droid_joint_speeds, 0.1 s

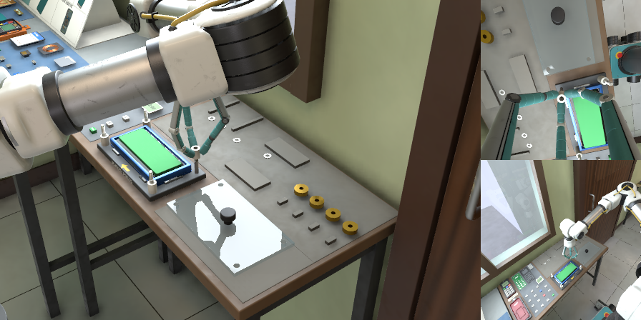R joints 117 28 -109 123 100 -73 -51, 491 -18 70, 1 0 -100, -78 63 0, 13, tips 0 -11 199, 12 7 199, -11 7 199. Torso joints 265. Base. Camera 42 -926 782, 42 69 -59, 86 -51 1

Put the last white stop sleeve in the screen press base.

[-0.12, -0.03, -0.08, 0.00, -0.17, 0.07, 0.06, 1.00, 0.000, 0.000, 0.000, 0.000, 0.000, 0.000, 0.000, 0.000, 0.000, 0.000, 0.000, 0.000, 0.00]
